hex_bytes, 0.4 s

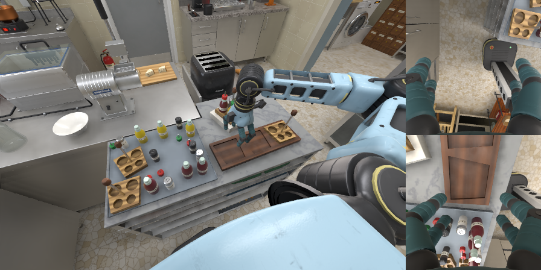R 127 442 352, 1 100 1, 45 0 -89, 72, tips 19 -44 131, 19 44 131, -19 44 131, -19 -44 131. L -464 257 10, 0 100 0, 87 0 50, 112, tips 19 66 131, 19 -66 131, -19 -66 131, -19 66 131. Base. Head -30 52. Camera 614, 0 79 61, 100 0 0

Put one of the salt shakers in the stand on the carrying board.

23F8498BE7F180881B5988008008008008008008008008008008008008017FC801800800800000800800800800800800800800800800800800800800800800800
